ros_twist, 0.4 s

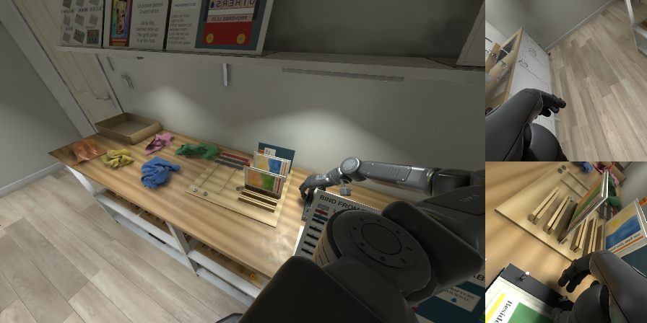R 183 -593 50, -2 -1 -100, 95 32 -2, 29, tips 15 25 125, 24 69 126, 6 69 125, -10 40 66, -21 39 59. L 275 381 344, 0 0 -100, -87 -50 0, 96, tips 15 12 123, 21 -106 124, 4 -106 125, -13 -107 122, -28 -104 102. Base. Head -43 39. Camera 51 -60 621, 57 -53 -62, -68 -73 0

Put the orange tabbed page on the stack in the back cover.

right_twist: {linear: {x: 0.004, y: -0.003, z: 0.131}, angular: {x: 0.00, y: -0.01, z: -0.09}}
right_gripper: {position: 0.017}
right_thumb: {thumb_x: 0.000, thumb_y: 0.015, thumb_z: 0.000}
right_index: {index_x: 0.000, index_y: -0.020, index_z: -0.002}
right_middle: {middle_x: 0.000, middle_y: -0.013, middle_z: 0.000}
right_ring: {ring_x: 0.000, ring_y: 0.000, ring_z: 0.000}
right_little: {little_x: 0.000, little_y: 0.000, little_z: 0.000}
left_twist: {linear: {x: 0.000, y: 0.000, z: 0.000}, angular: {x: 0.00, y: 0.00, z: 0.00}}
left_gripper: {position: 0.096}
left_thumb: {thumb_x: 0.000, thumb_y: 0.000, thumb_z: 0.000}
left_index: {index_x: 0.000, index_y: 0.000, index_z: 0.000}
left_middle: {middle_x: 0.000, middle_y: 0.000, middle_z: 0.000}
left_ring: {ring_x: 0.000, ring_y: 0.000, ring_z: 0.000}
left_little: {little_x: 0.000, little_y: 0.000, little_z: 0.000}
cmd_vel: {linear: {x: 0.000, y: 0.000}, angular: {z: 0.000}}
head: {pan: 0.00, tilt: 0.00}
